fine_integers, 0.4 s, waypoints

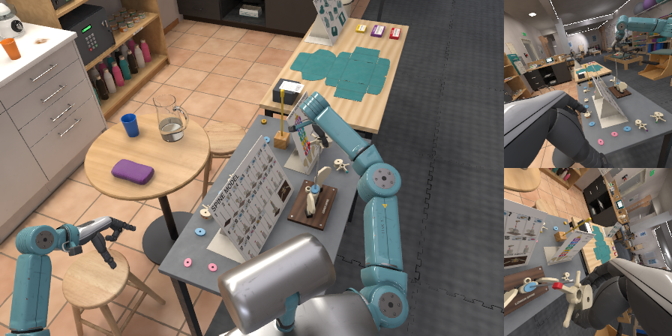R 657 -394 1127, -21 -29 -93, 91 -42 -7, 42, tips 15 18 124, 24 77 125, 6 74 125. L 489 306 1116, -21 -43 -88, -81 58 -8, 69, tips 15 11 123, 15 -103 125, 6 -43 74. Base. Camera -189 152 1988, 67 -22 -71, -35 -94 -4
65702,-39357,112663,24852,16181,-5138,4206,1486,1831,12417,2357,7661,12499,635,7413,12504,48863,30575,111584,12167,-24260,4119,6903,1488,1088,12331,1549,-10316,12460,626,-4313,7380,0,0,0

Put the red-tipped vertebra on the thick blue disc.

65777,-39373,112615,24818,16204,-5197,2729,1627,3049,12213,2253,6867,12355,632,6899,12384,48945,30582,111551,12154,-24248,4120,6863,1524,1105,12305,1546,-10484,12472,628,-4314,7391,7163,7219,-1005
